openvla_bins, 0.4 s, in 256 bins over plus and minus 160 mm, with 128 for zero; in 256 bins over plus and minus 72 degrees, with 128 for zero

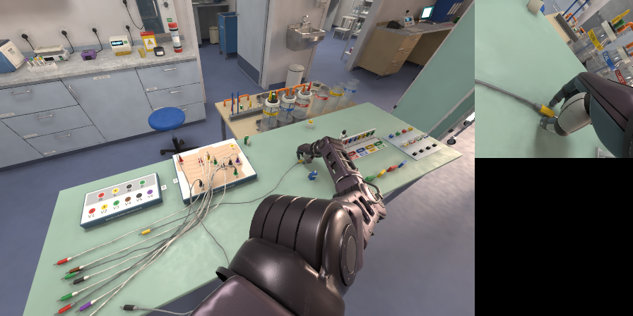R 301 9 821, 10 64 76, -39 -68 62, 11, tips 13 23 104, 13 56 105, 6 36 61, -8 34 54, -18 33 49. Base. Head -56 48. Camera 1482, 0 -67 -74

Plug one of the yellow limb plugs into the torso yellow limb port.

127 122 121 135 141 117 24 128 129 128 128 127 128 128 128 128 128 128 129 128 128 128 128 128 128 128 128
